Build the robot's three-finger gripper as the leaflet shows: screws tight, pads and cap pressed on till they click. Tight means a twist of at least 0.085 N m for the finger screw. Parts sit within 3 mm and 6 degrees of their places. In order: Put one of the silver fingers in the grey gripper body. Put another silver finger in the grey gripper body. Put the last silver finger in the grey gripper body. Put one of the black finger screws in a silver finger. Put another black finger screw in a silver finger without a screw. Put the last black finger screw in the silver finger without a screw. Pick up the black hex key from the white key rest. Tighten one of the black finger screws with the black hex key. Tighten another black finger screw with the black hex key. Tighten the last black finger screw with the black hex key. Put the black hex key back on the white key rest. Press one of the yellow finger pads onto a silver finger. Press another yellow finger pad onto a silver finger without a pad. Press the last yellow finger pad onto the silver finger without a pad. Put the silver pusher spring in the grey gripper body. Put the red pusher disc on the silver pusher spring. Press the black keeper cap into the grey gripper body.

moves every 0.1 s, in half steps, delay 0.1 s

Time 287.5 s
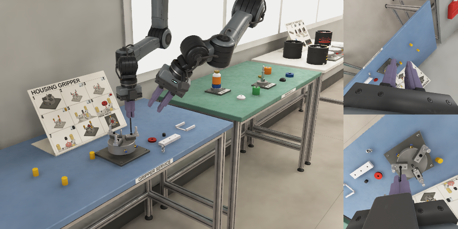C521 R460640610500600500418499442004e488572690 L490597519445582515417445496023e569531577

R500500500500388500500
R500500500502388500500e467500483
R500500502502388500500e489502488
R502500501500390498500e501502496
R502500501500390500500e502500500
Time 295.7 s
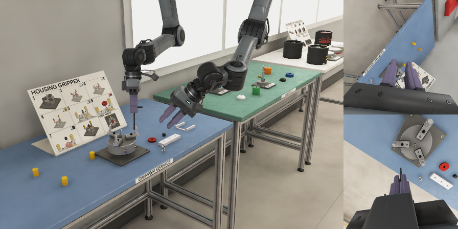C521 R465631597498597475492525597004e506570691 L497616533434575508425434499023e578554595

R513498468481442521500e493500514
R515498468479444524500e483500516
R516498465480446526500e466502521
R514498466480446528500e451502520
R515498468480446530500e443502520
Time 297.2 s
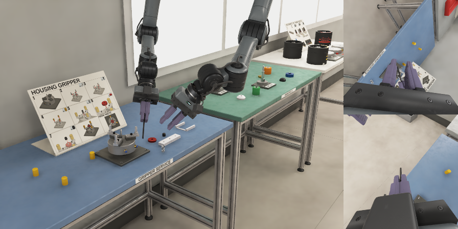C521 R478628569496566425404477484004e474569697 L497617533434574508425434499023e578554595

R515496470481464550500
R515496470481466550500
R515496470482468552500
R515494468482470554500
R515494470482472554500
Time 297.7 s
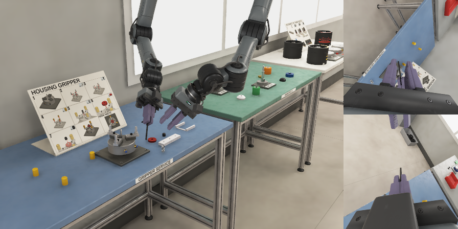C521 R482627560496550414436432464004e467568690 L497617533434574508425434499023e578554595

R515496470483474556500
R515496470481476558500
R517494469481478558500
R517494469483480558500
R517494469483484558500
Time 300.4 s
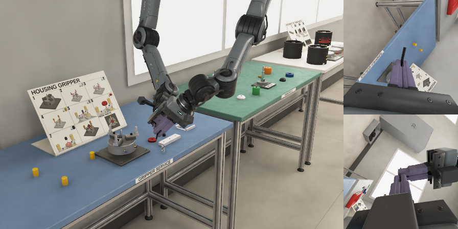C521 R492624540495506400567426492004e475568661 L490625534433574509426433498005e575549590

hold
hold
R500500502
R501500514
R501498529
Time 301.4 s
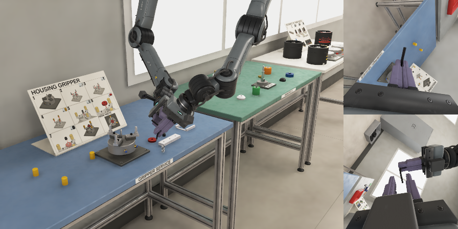C521 R492622552495507400567426492026e469569672 L491625534433574509426433499005e575549590

R447446519520506516500 L507508544486514493500
R434434508525506519500 L507510570480524493500
R432430498526504520500 L513510585473532490500
R428428493528504520500 L515512595470534489500
R428428493528504520500 L515512601472538488500e539542575
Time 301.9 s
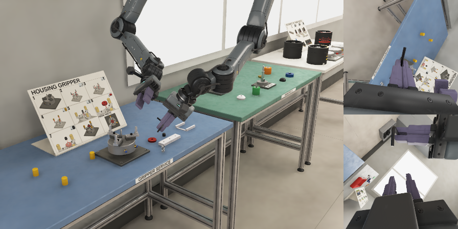C521 R476605557488525404576441475026e448561681 L493627550441580507424441526005e579560605

R429428495528502520500 L515512603474540488500e539534567
R428426493530502520500 L515512603474540488500e545526557
R428428493529500518500 L515512601475540490500e548520546
R431430494529500518500 L517512601477540489500e548514536
R433434496529500516500 L515510595481538488500e543510524
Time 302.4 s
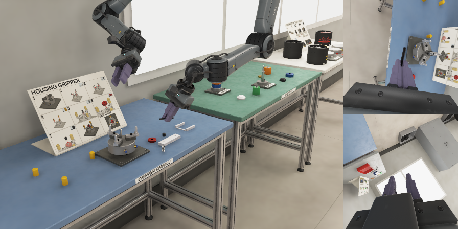C521 R456585555480548414585464460026e428546682 L498630579452588506436461566005e592569623

R439436496526498514500 L514510589481538488500e537508516
R441442496526498512500 L514510581483536490500e531504511
R444446497526498512500 L514510581485534489500e528502505
R446446497526496512500e493482448 L513508579485534489500e525500500
R448448498525496510500e490474434 L513510587485538489500e520500497
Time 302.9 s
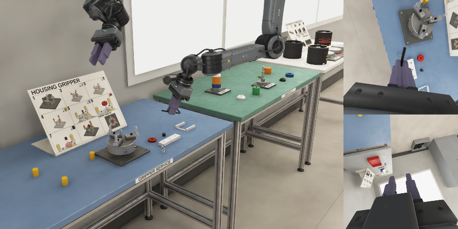C521 R441570555474562426588484456026e420535677 L502633601463593504457479588005e603571627

R452452497525498508500e492470432 L516510597485542487500e515500494
R463466501520498505500 L517510601484544485500e504500493
R477478499513498503500 L517510603486546485500
R492492500 L518512605488546486500
L517510603490546486500
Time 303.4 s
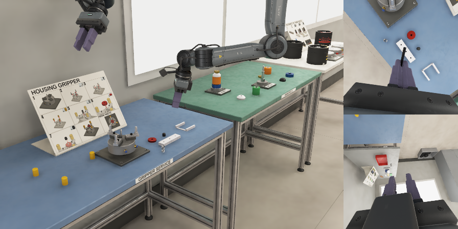C521 R429558555470572438590499457026e418529663 L507636630477597502499497600005e606571625

R502502500502500500500 L515510603492546485500
L513510604492546485500
L517510601492546485500e463502534
L516510599494544485500e465500542
L516508589497540486500
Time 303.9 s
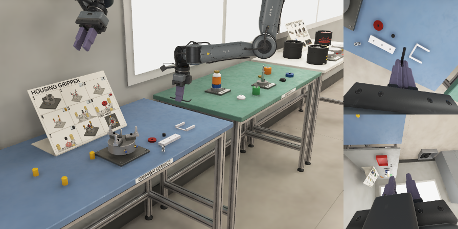C521 R429558555471573438590500457026e418528662 L511639658491600501542503591005e597571628

L512506575497534488500
L509504553498526490500e465496525
L505502536501516494500
L502502516501508498500
hold
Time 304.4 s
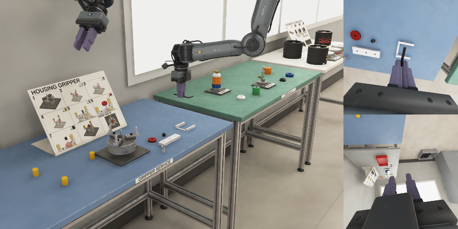C521 R429558555471573438590500457026e418528662 L514640674500600500563500577005e589570636

hold
hold
hold
R500508500e500508500 L500506500e498508500
R500518500e500520500 L500518500e498520500
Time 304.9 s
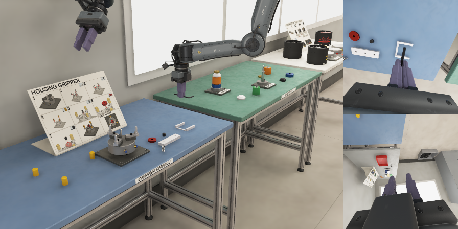C521 R429558555471573438590500457026e418528662 L514640674500600500564500577005e588570637

R500532500e500532500 L500532500e500532502
R500542500e500540502 L500542502e500538500
R500552500e501544506 L500550502e494540493
R500550500e499544506 L500550500e494540493
R500542500e500542502 L500542498e500540498
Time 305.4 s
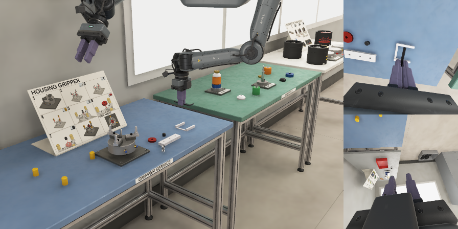C521 R429569555471573438590500457026e418537663 L514651674500600500564500577005e588579636

R500538500e500540500 L500540500e500540502
R500540500e500540500 L500540500e500540502
R500540500e500540500 L500540500e500540500
R500540500e500540500 L500540500e500540500
R500538500e500540500 L500538500e500540502
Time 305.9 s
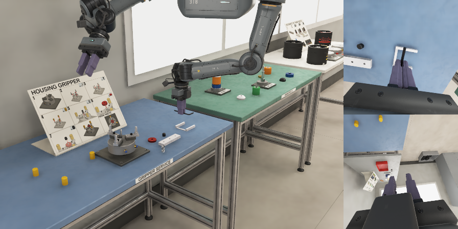C521 R429580555471573438590500457026e419549663 L514663674500600500564500577005e587590635

R500540500e500540500 L500538500e500540502
R500540500e500540500 L500538500e500540500
R500538500e500538500 L500538498e500540500
R500538500e500538498 L500538498e500540502
R500532500e499538496 L500532500e504542507
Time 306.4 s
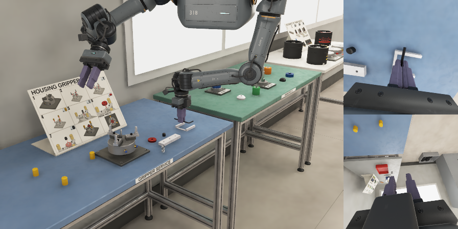C521 R429591555471573438590500457026e418560663 L514674674500600500564500577005e588601635

R500520500e501530494 L500522502e505536511
hold
hold
hold
hold
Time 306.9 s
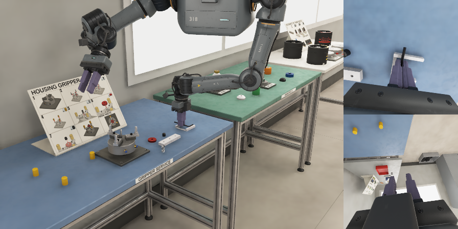C521 R429595555471573438590500457026e418565662 L514677674500600500564500577005e588608637

hold
hold
L501502498
L501504498
L502506500
L500506500
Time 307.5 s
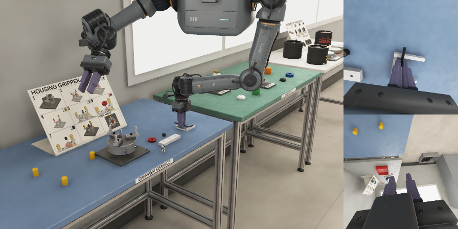C521 R429595555471573438590500457026e418565662 L514678674500600500564500577005e588607636

hold
hold
L500500500500500500517
hold
hold
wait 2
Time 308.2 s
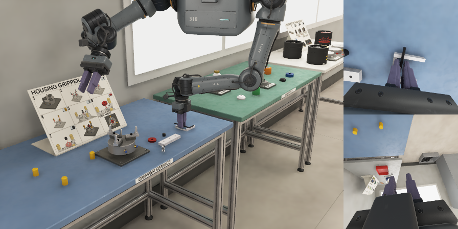C521 R429595555471573438590500457026e418565662 L514678674500600500564500577017e588607636

hold
hold
L503488495498498500500
L509470485498496500500
L522462466498488499500
L537466441494474499500
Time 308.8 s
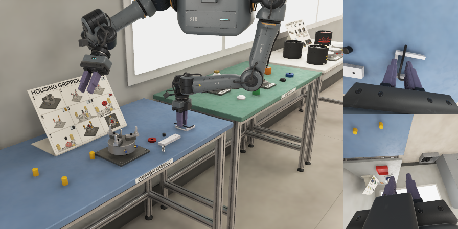C521 R429595555471573438590500457026e418565662 L515675672500600499562501578022e591608638

L544470427492466502500
L546476421492464502500
L546480421492464502500
L547480423492464502500
L547480423493464504500
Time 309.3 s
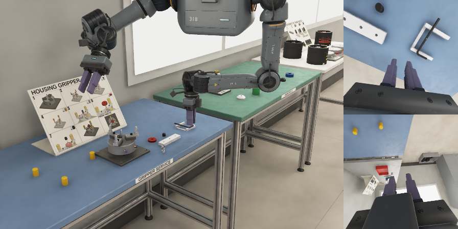C521 R429595555471573438590500457026e418565662 L526667653499600494537506593022e608609640

L547480423491464504500
L546480421491464504500
L546478421493464504500
L547478423493464506500e554488493
L547480423491464506500e552486487
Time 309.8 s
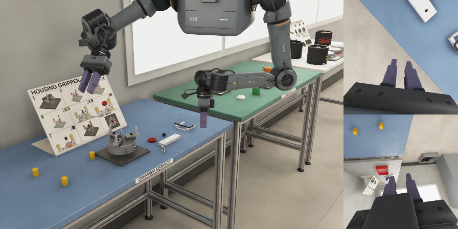C521 R429595555471573438590500457026e418565662 L539661631498599486502514599022e624607640

L546480421491464506500e548486492
L545480423494466508500e544486502
L547478423494466508500e540484505
L547478423492466508500e536486505
L544478421492464508500e531488509
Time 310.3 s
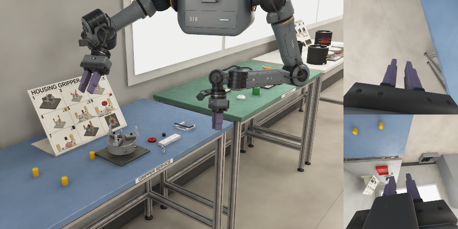C521 R429595555471573438590499457026e418565662 L552655610498598480468519593022e637603640

L546478421494464508500
L547478423494466510500
L545480423492466510500
L547478423492466510500
L546478421493466512500
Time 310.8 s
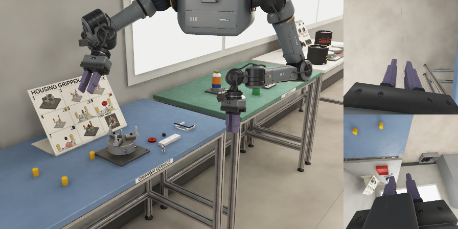C521 R429595555471573438590500457026e418566662 L565650588497596473438519576022e642601647

L545478423493466512500
L544476421493466512500
L544476419493466512500
L544478421493466512500
L546478421493466514500
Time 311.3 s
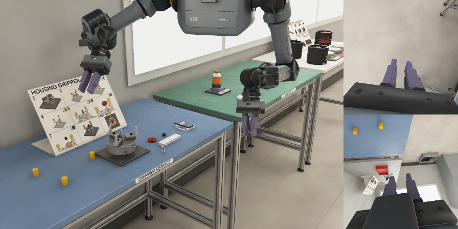C521 R429595555471573438590500457026e418566662 L577643566496594466415514550022e629604656

L546478421493466514500
L543478425493468514500
L541478430493472514500
L531482443495476512500
L521488460498484507500
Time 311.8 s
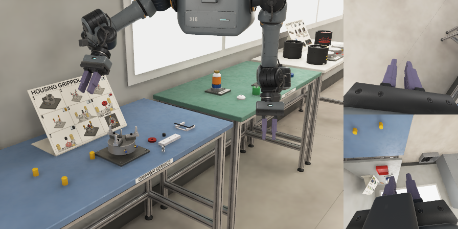C521 R429595555471573438590500457026e418566662 L590638546494591459402503521022e609608652

L513494476499490502500
L504498491498496500500
hold
hold
hold
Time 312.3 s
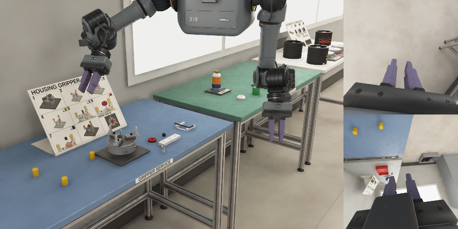C521 R429595555471573438590500457026e418566662 L593636540495590457401500513022e606609648

hold
hold
R501500494
R500500484498498499500
R499500469493498498500e513518495
R496500458491498498500e522530490
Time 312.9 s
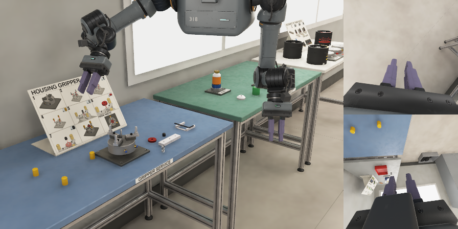C521 R429595552472572437590498457026e419566661 L593636540495590457401500513022e606609648

R493502448491500496500e527534485
R486504442489502497500e533538484
R473512441489504499500e539544484 L500500500
R462526446493508498500e546548485
R452540456496510499500e550548488
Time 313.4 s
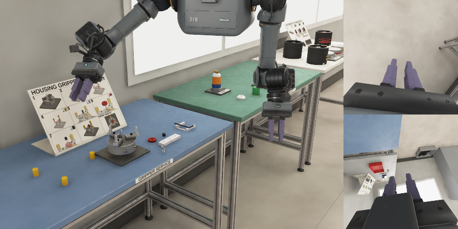C521 R424597537472568432589492456026e427576657 L593636540495590457401500513022e606609648

R443558471500512500500e554550493
R440576490504516499500e556548494
R444592506510518498500e557546496
R451604520514516499500e557540496
R461610534518514498500e554536501
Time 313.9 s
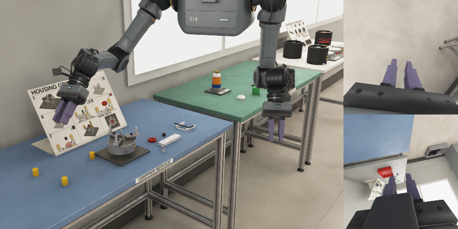C521 R410617533466572439583492444026e442589653 L593636540495590457401500513022e606609648

R471606542520512497500e548530503
R482594544518510498500e540524503
R491576539516508496500e532518503
R495554530512506497500e521512503
R498530515e511506501
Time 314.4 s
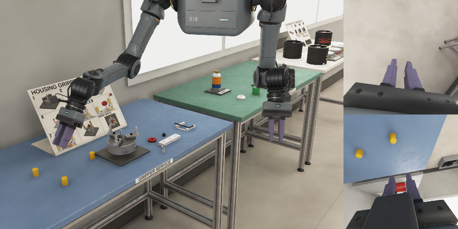C521 R404641543464581454578499437026e454596653 L593636540495590457401500513022e606609648

R499508504
hold
hold
R500518500
R500540500502500500512
R500560500
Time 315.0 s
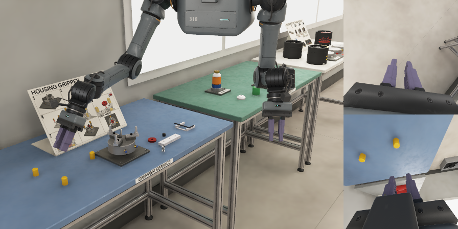C521 R404646545464582456577500436026e456597653 L593636540495590457401500513022e606609648

R500572500
R502582500
R502586501
R500574500
R500560500
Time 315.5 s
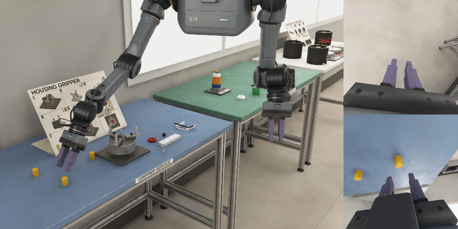C521 R404666545464583457577500436038e456595649 L593636540495590457401500513022e607609648

R500542500
R500528502
hold
hold
R500500500
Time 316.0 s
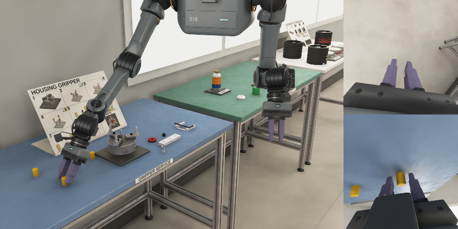C521 R404677545464583457577500436038e456593644 L593636540495590457401500513022e606609648

hold
hold
R500500500500498500500
R500502500500498500462
hold
hold
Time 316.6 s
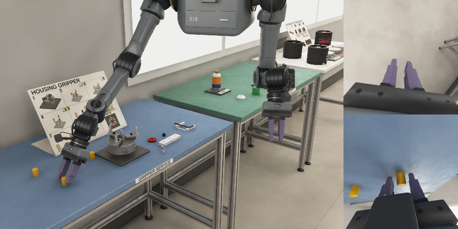C521 R404677545464583457577500437038e456593644 L593636540495590457401500513022e606609648

hold
hold
hold
R500498502
R508482508
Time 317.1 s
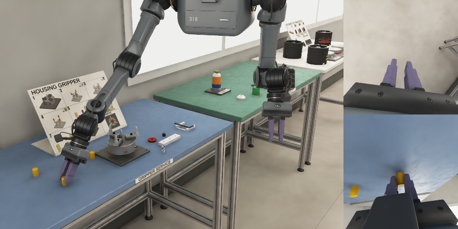C521 R404677545464583457577500437020e456593644 L593636540495590457401500513022e606609648

R517466519500498500500
R532458537500494500500
R543452551500490500500
R554450559500488500500
R558448562500488500500
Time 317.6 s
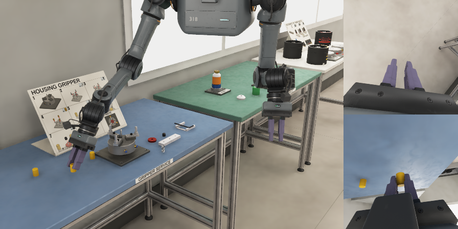C521 R411668552466583455580500440020e456600660 L593636540494590457401500513022e606609648

R559448564500490500500e520520588
R559448566500490500500e526516582
R561450565500488498500
R559452566500488498500
R559456566500488500500e530504571
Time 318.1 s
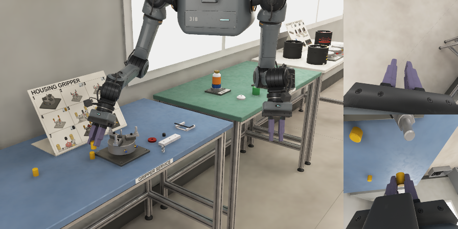C521 R429652572472582451586500450020e462604685 L593636540494590457401500513022e606609648

R561464565502488500500e532500570
R558478560502490500500e522494565
R547494550500492500500e510490559
R534506537e503490545
R520510522500498500500
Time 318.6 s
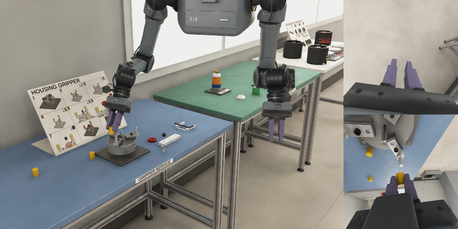C521 R444645588476583449591500458020e468603703 L593636540494590457401500513022e606609648

R508508508500498500500
R502502501
hold
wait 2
R502502500
R504504501
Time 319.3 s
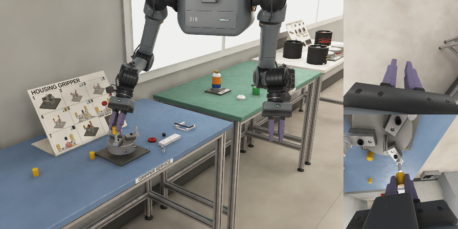C521 R446647589477583449591500458020e467602707 L593636540495590457401500513022e606609648

R502506501
R500508500
R500512500
R500512500
R500512500
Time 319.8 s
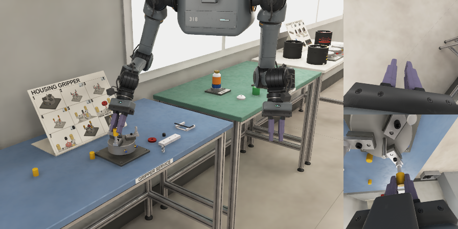C521 R446649589476582449591500458020e466602708 L593636540495590457401500513022e606609648

R502512500
R502512501
R500512502
R502512501
R502512500
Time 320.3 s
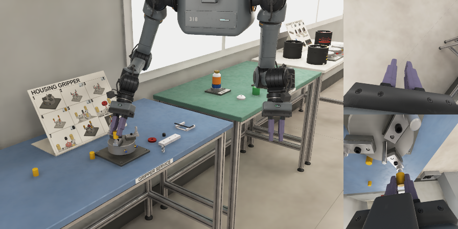C521 R446652589476582449591500458020e465601708 L593636540495590457401500513022e606609648

R502512501
R502512501
R500514502
R502514501
R502512501
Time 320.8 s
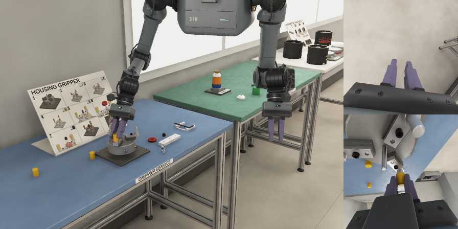C521 R446654589476582449591500458020e464601708 L592636540495590457401500513022e606609648

R502514501
hold
hold
R500508502e508502500
R500502500500500500515
R500500500500500500511
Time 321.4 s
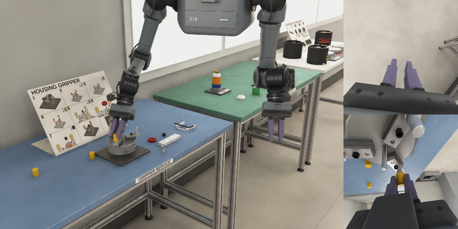C521 R446654589476582448591500458020e464601708 L593636540495590457401500513022e606609648

hold
hold
hold
hold
R500496500
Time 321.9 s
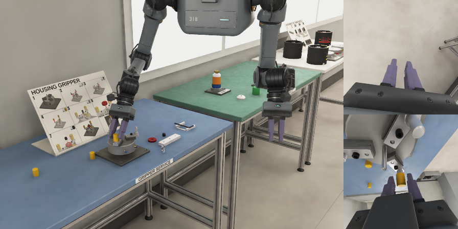C521 R446654589476582449591500458031e465601708 L593636540495590457401500513022e606609648

R498478499
R491458496
R466454486502504500500e524516471
R438462474503510497507
R417482465505512495500
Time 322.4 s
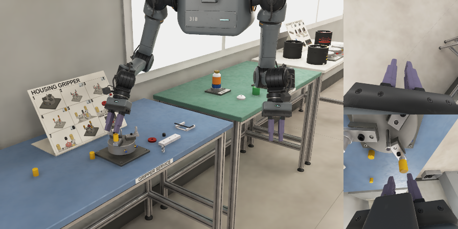C521 R441646587476583450590500456031e467602705 L593636540495590457401500513022e606609648

R405502464505514495500
R400510463505514497500e482506420
R400512463505514497500e473498422
R402510462505516497500e461490425
R400510463505516497500e451480428
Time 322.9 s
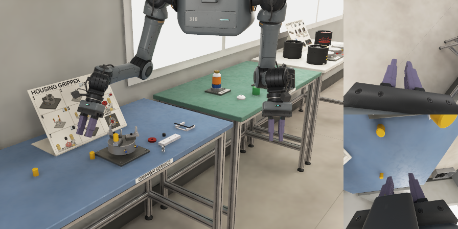C521 R415647577473586457583498445038e466606683 L593636540495590457401500513022e607609648

R398510463505516497500e446474431
R400510463506514499500e444466431
R402510462504514499500e444460431
R404510462504516499500e446452431
R413508466504514499500
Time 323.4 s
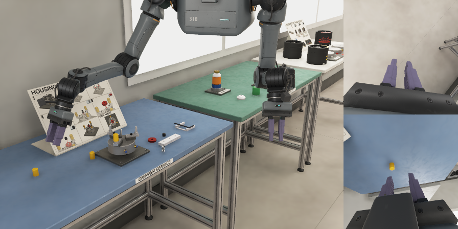C521 R390650568471589464576499435038e451598663 L593636540495590457401500513022e607609648

R427506473504512499500
R448506482502508500500
R465504490500506502500
R484502496
R496500499
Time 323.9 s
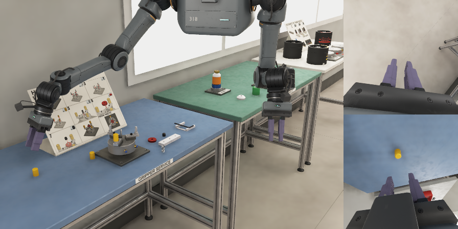C521 R372652561468590470568500427038e441586649 L593636540495590457401500513022e607609648

R500500500500500500500
hold
R500502500
R500510500e501510498 L500508500e498510499
R500522500e501524498 L500522500e498524499
R500536500e500536500 L500538500e502536500
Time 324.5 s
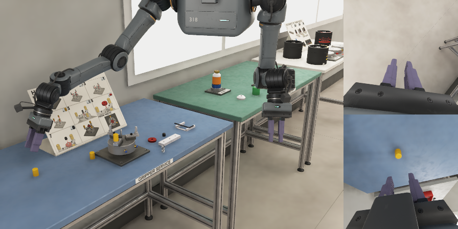C521 R371653561468590470569500427038e441586648 L592637540494590457401500513022e607610648

R500548500e500540498 L500548500e511540501
R500550500e500540498 L500550500e513540501
R502546500e500540498 L500546500e508540500
R500540500e500540500 L500540500e500540500
R498538500e500540500 L500538500e498540500
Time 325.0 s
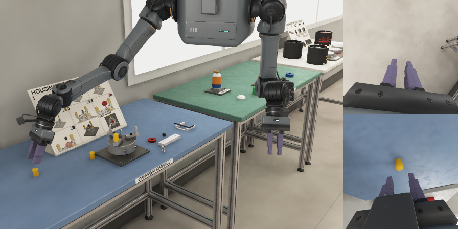C521 R372666561468590470568500427038e441596648 L593650540495590457401500513022e609620648

R500538500e500540500 L500538500e496540501
R502540500e500540500 L500538500e498540500
R500536500e500540500 L500536500e496540499
R500526500e500542502 L500526500e483540498
R500510500e500524502 L500512500e485524498
